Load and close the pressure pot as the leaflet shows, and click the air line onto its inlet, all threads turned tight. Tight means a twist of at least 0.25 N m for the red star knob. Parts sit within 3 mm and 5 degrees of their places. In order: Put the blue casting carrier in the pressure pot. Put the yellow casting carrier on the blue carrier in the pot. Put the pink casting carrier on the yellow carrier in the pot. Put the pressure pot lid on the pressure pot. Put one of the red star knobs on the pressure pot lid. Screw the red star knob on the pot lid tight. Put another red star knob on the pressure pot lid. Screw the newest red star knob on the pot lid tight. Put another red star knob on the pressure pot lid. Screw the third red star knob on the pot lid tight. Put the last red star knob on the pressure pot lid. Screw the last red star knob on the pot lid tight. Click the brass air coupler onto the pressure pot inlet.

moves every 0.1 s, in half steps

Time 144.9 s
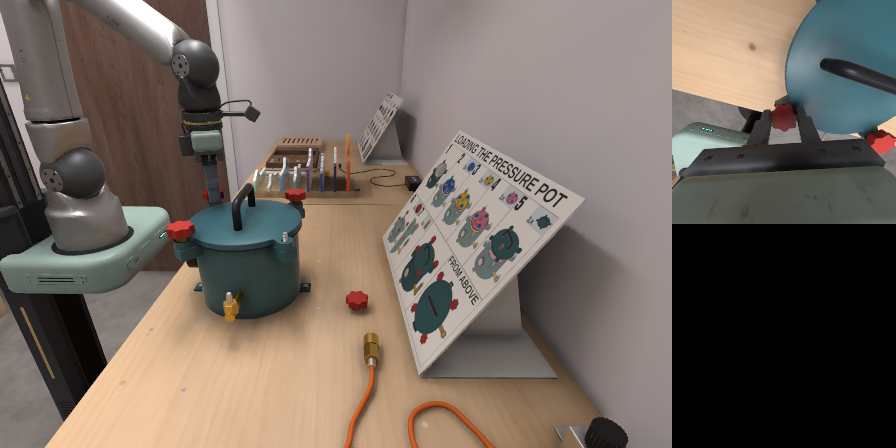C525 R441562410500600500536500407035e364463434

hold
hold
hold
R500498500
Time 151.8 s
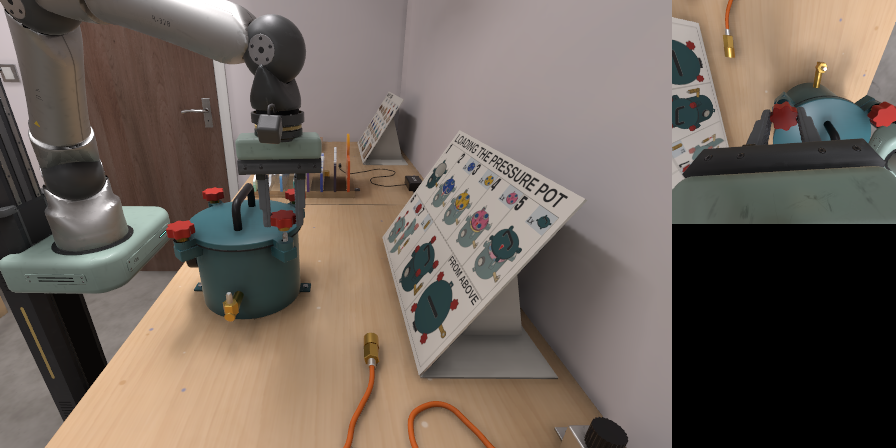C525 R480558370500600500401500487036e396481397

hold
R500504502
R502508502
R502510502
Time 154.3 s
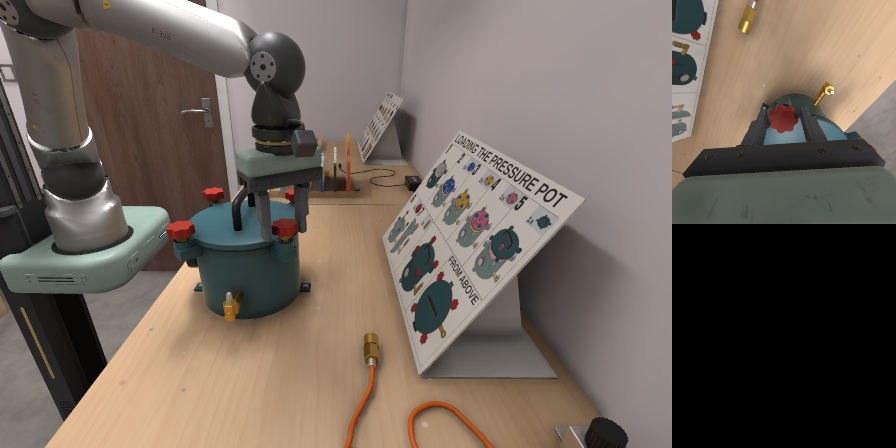C525 R480562370500600500417500444046e395483393

hold
R500500500500500500500
R500500500
R500500500500504500485
R500500500500524500500
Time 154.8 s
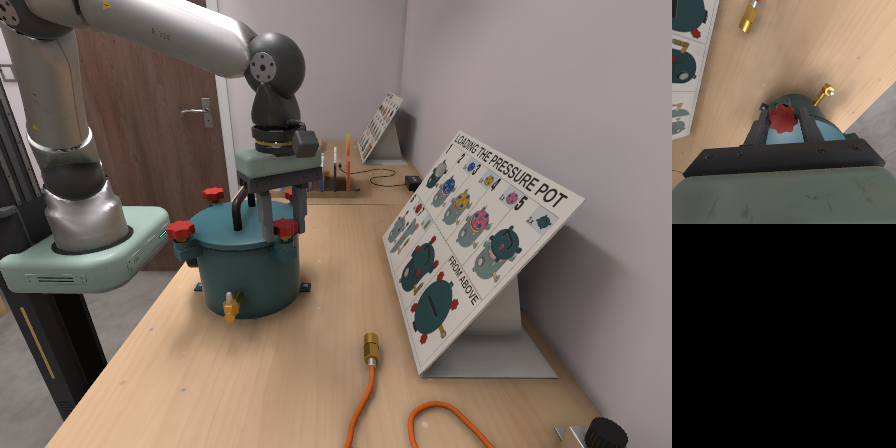C525 R481562370500600500417500444035e395483393

R498500500500552500500
R498500500500582500500
R498500500500604500500
R498500500500612502500
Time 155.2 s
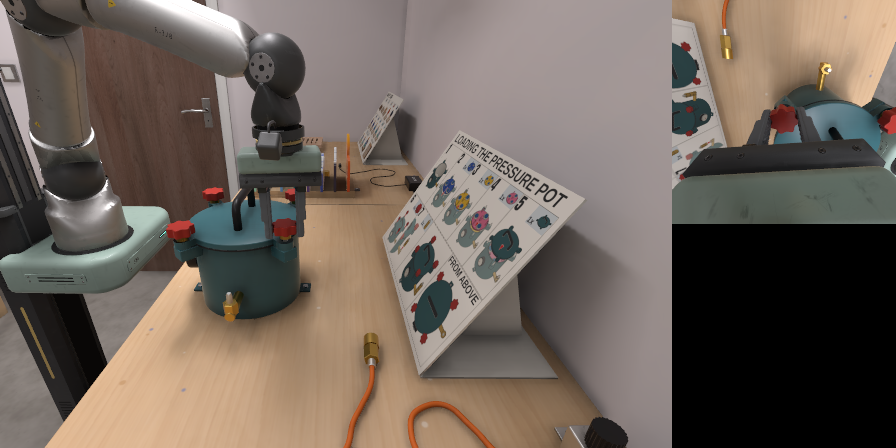C525 R480562370501600500400501500035e397481397

R498500500500614502500
R500500500500614500500
R500500500500616502500
R500500500500616502500
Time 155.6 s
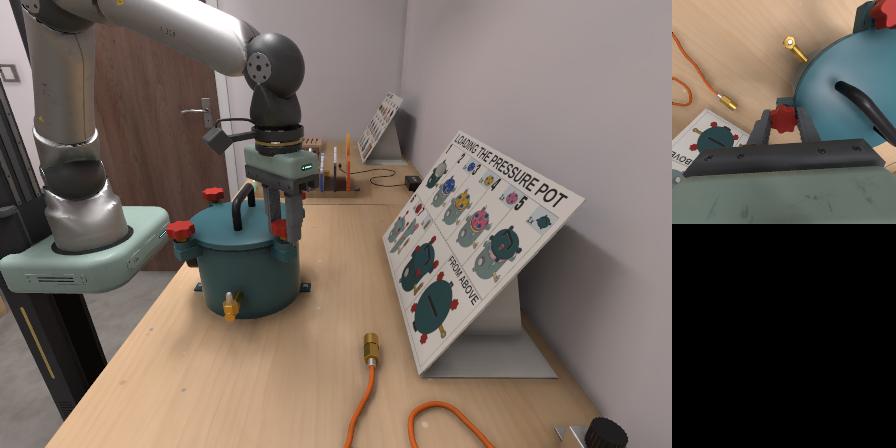C525 R480562370500600500437500578035e399480403

R500500498500614500500
R500500498500614500500e509498514
R500500498500614500500
R500500498500614500500
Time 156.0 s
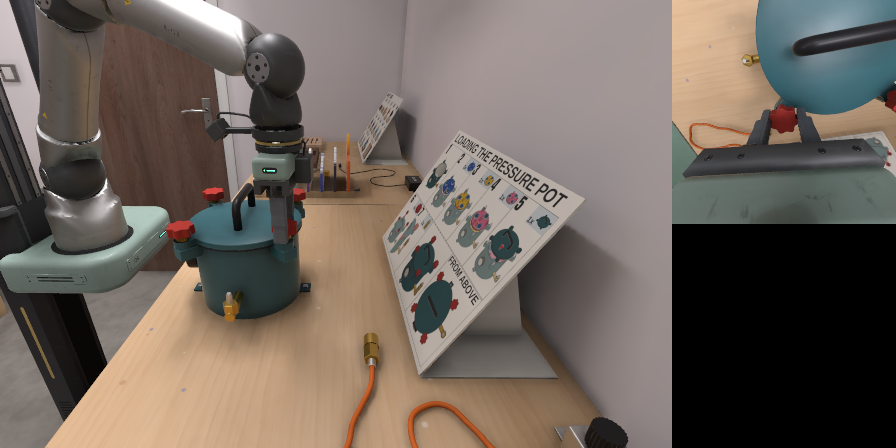C525 R480562370500600500509500600035e401479407

R500500498500614500500
R500500498500616500500
R500500496500616500500
R500498496500614500500
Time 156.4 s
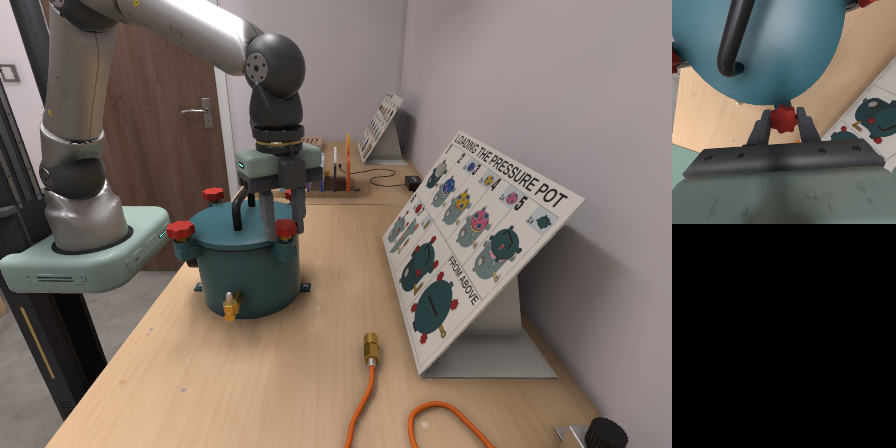C525 R480562370500600500589500546035e404479412

R500498496500614500500
R500498496500614500500
R500498496500614500500
R498498496500616500500
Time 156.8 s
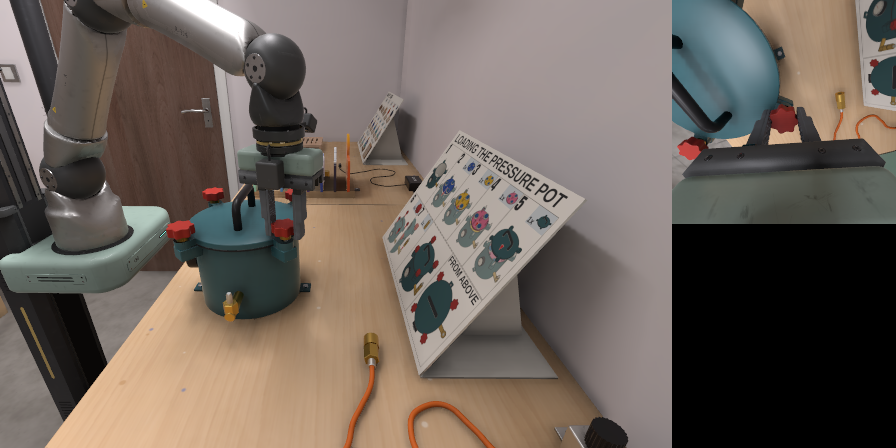C525 R481562370501600500592500461035e406479416

R498498496500616502500e509502514
R498498496500614502500
R498498496500610502500
R498498496500590502500
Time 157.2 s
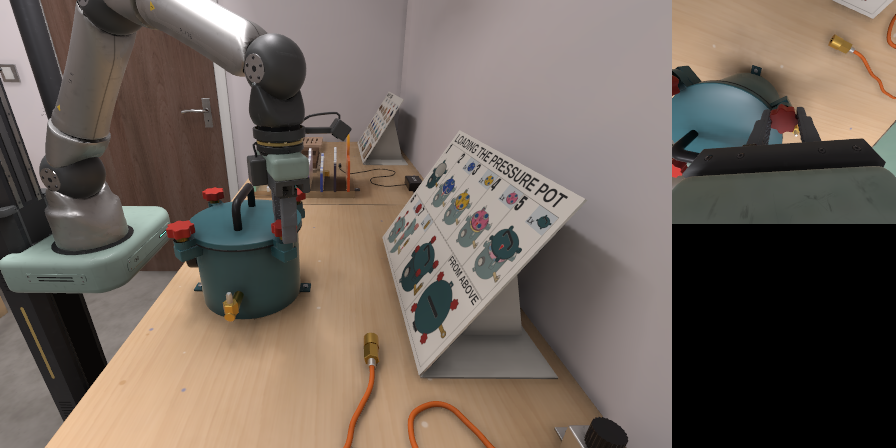C525 R481562370500600500528500404035e409480420

R498498496500560500510
R498498498500510500500
R498498498500460502500
R500500500500420502500
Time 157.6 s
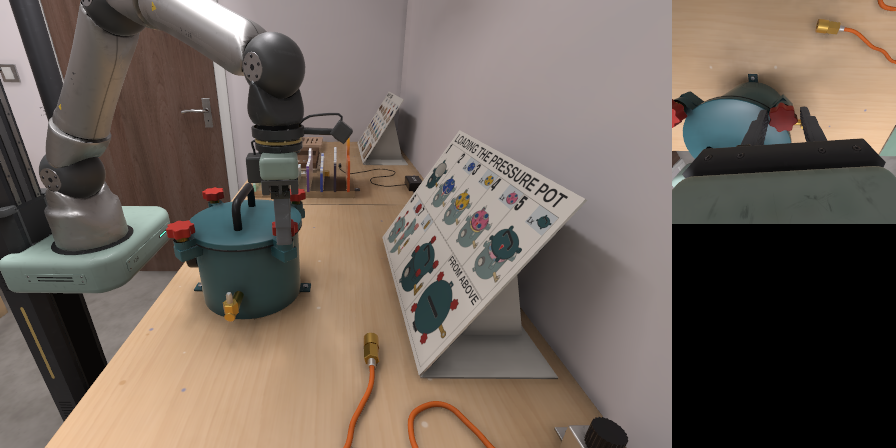C525 R480562370500600500518500402045e409480420

R500502500500396500500
R498500500500388500500
R500500500500386500500
R500500500502386500500
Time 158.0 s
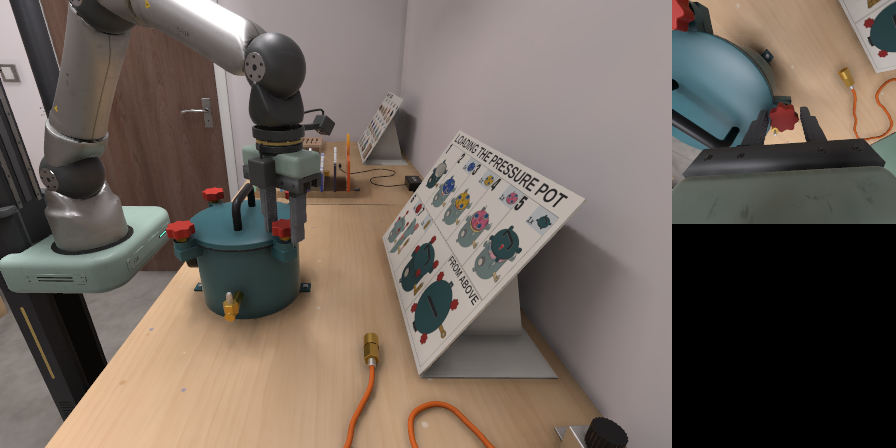C525 R480562370500600500585500448045e407479417

R500500500502386500500
R500500500500384500500
R500500500500384500500
R500500500500386500500e487500475
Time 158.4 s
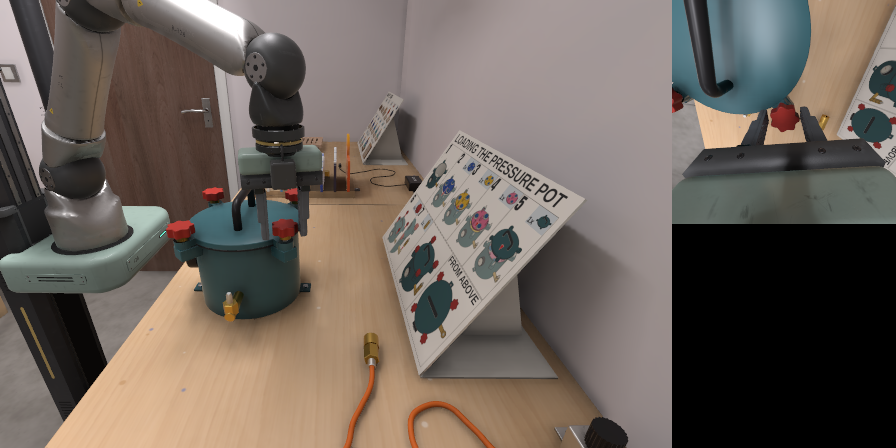C525 R480562370500600500594500534045e404479412

R500500500500386500500
R500500500500386500500
R500500502500386500500
R500500500500386500500
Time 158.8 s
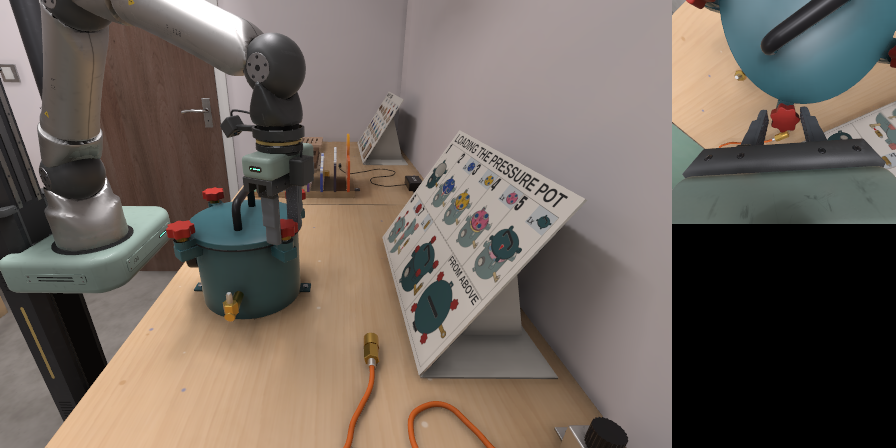C525 R480562370500600500533500594045e401479407

R500500500500386500500
R500500500500386500500
R500500500500386500500
R500500500500386502500
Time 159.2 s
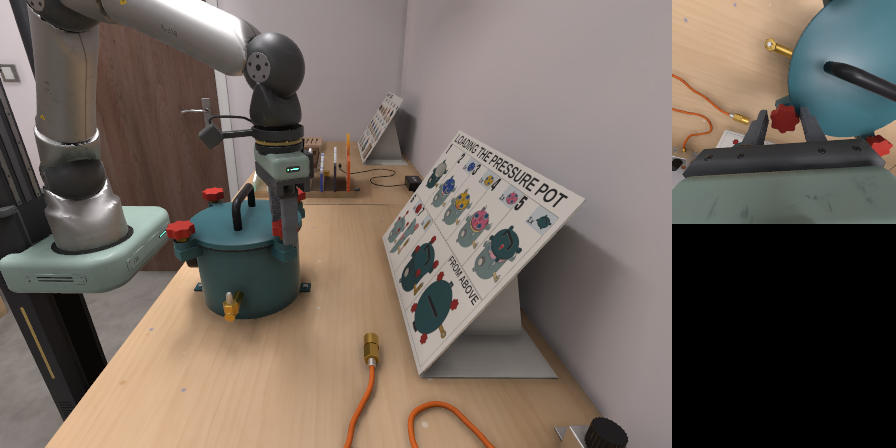C525 R480562370500600500448500585045e399480403

R500500500500386500500
R500500500500386500500e487508473
R500500500500386500500
R500500500500386500500
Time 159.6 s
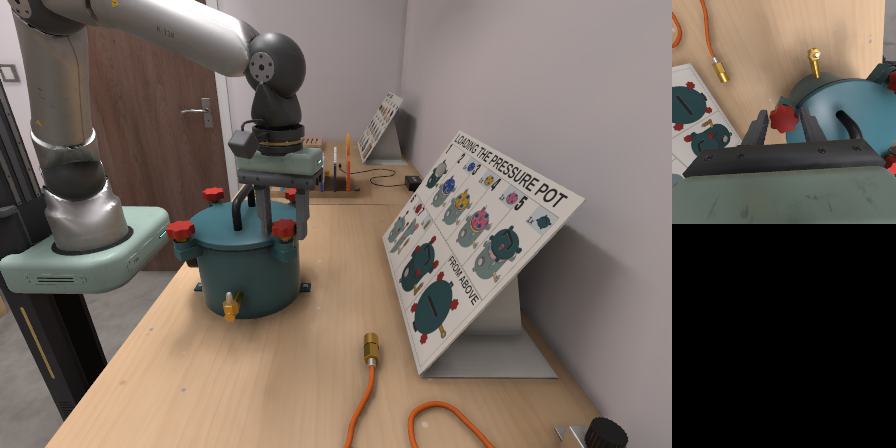C525 R480562370500600500401500514045e397481398

R500500500500390500500
R500500500500410500500
R500500500500436500500
R500500500500466500500
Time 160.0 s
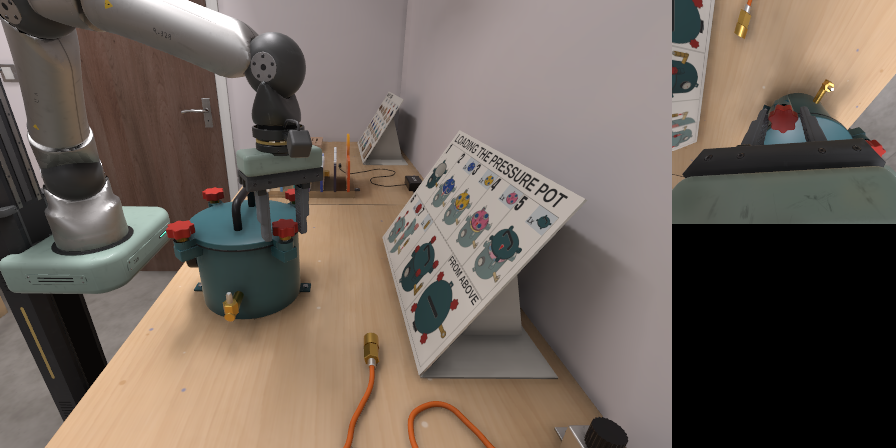C525 R480562370500600500412500452045e395483394

hold
hold
hold
R500500500502524500486
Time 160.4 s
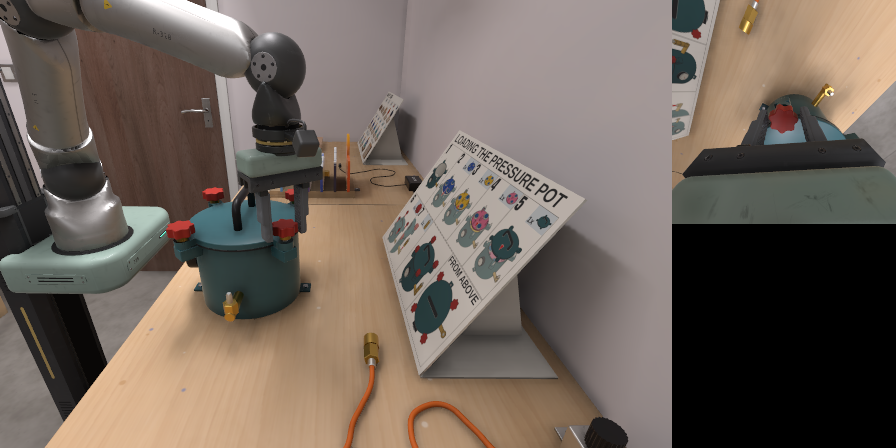C525 R480562370500600500417500444045e395483393

R500500500502554500500
R498500500500582500500
R498500500500604500500
R498500500500612500495
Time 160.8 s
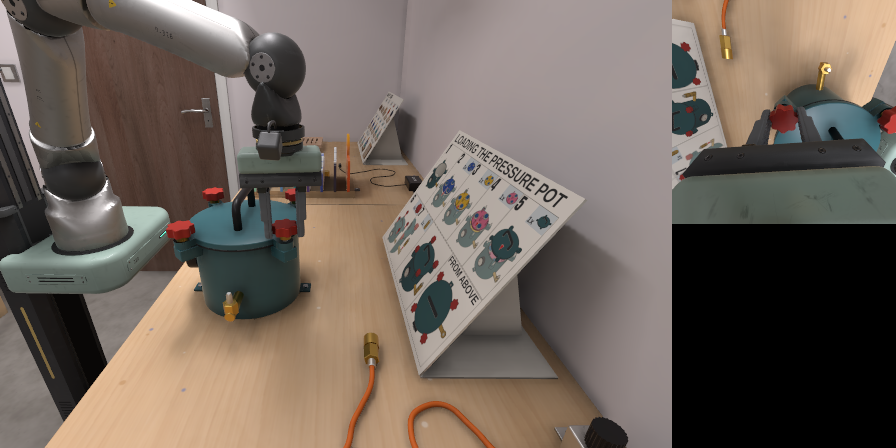C525 R480562370500600500400500500036e397482397

R498500500500614502500
R500500500500614502500
R500500500498614500500
R500500500500616502500
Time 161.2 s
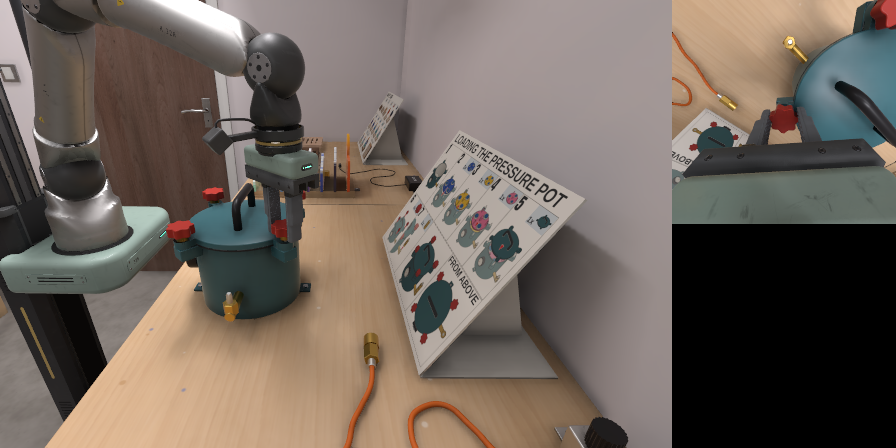C525 R480562370500600500437500577036e399480403

R500500498500616502500e509498514
R500500498500614500500
R500500498500614500500
R500500498500614502500
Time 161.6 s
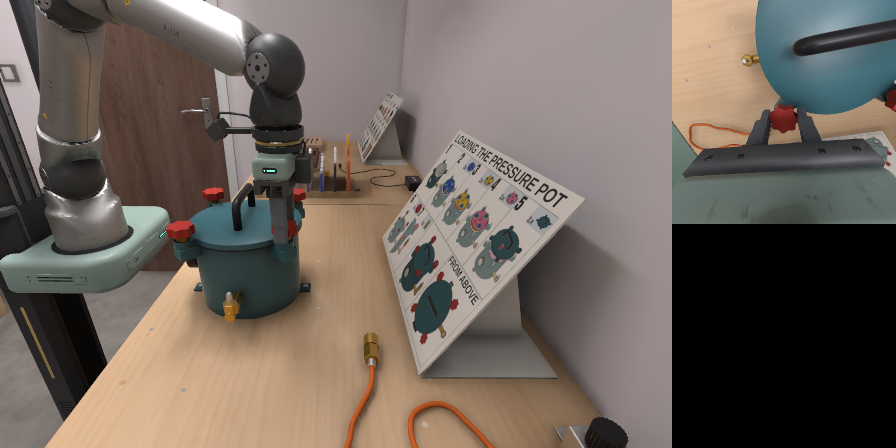C525 R480562370500600500520500598036e401479407

R500498498500614500500
R500498498500614500500
R500498496498616500500
R500498496498614500500
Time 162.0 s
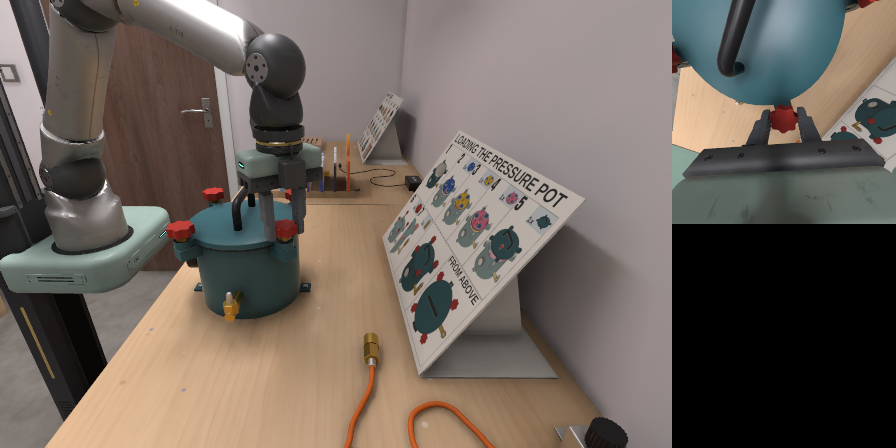C525 R480562370500600500589500546036e404479411

R500498496500614500500
R500498496500616500500
R498498496498614502500
R498498496498614502500
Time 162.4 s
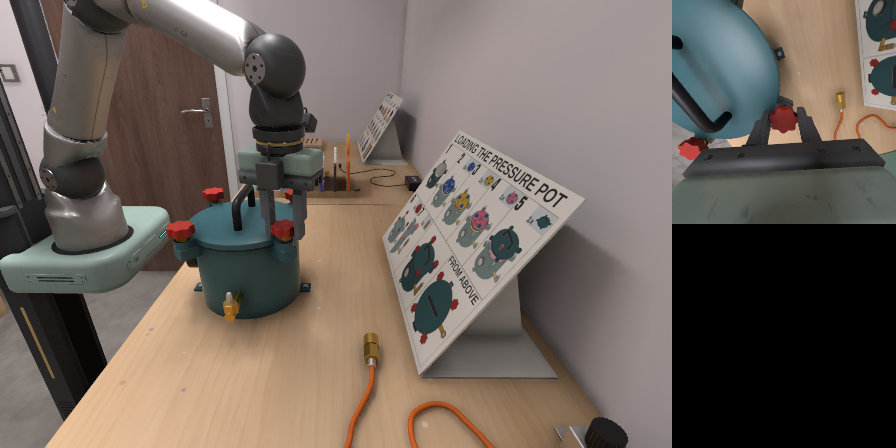C525 R481562370500600500592500461036e406479416

R498498496500616502500
R498498496500616502500e509502514
R498498496500610502500
R498498496500590502500
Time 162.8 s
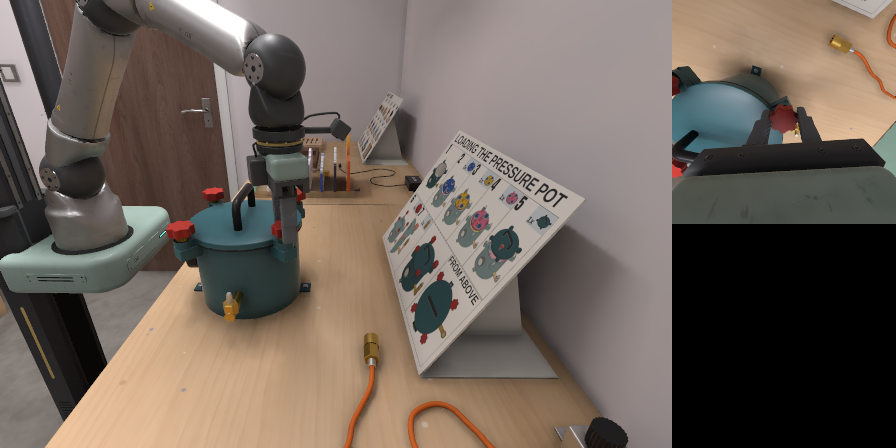C525 R481562370501600500528500404036e408480420

R496498498500560502510
R496498498500510502500
R496498498500460502500
R500500500500420500500
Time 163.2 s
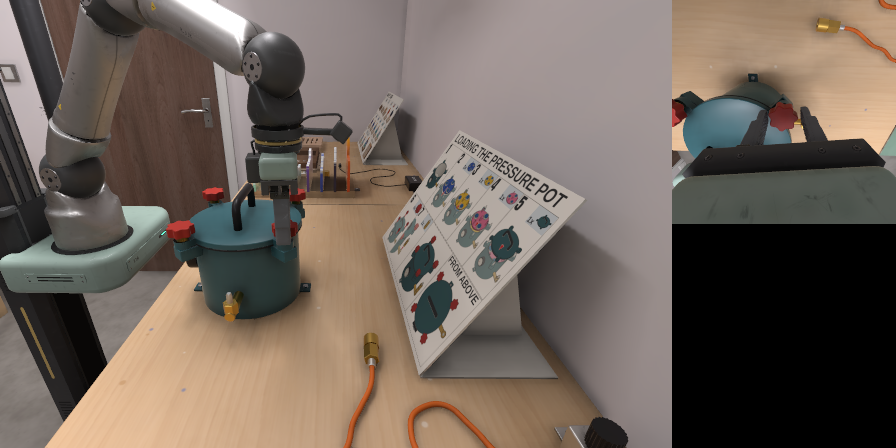C525 R480562370500600500517500402046e409480420

R502500500500396500500
R500500500500386500500
R500500500500386500500
R500500500500386500500
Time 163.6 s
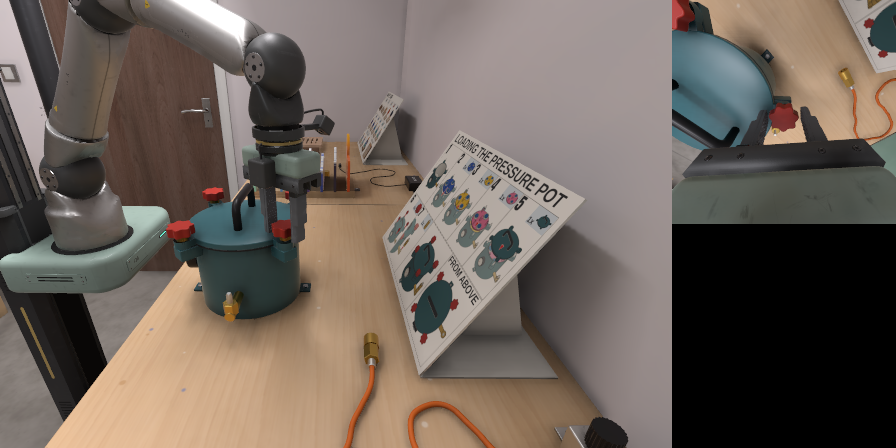C525 R480562370500600500585500448046e406479416

R500500500502386500500
R500500500502386500500
R500500500500384500500
R500500500500384500500
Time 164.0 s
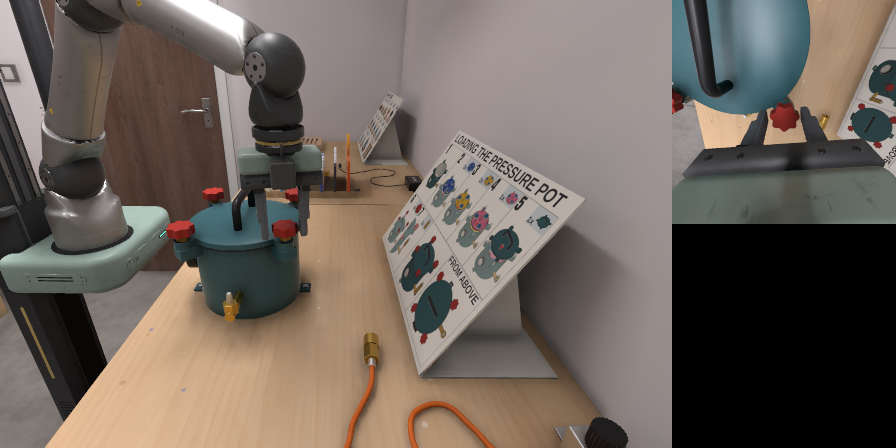C525 R480562370500600500594500533046e404479412

R500500500500386500500e487502475
R500500500500386500500
R500500500500386500500
R500500502500386500500
